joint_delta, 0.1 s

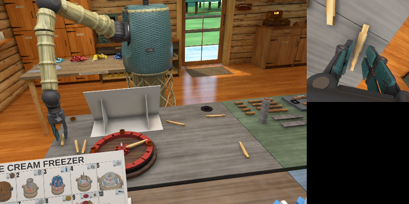R joints 125 35 -9 100 -32 -21 165, 642 -553 40, 0 0 -100, 20 -98 0, 30. Torso joints 746. Base. Camera 1705 -114 696, -90 7 -43, 10 99 -5

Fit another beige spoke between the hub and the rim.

R497499501499501502500500 B500500500
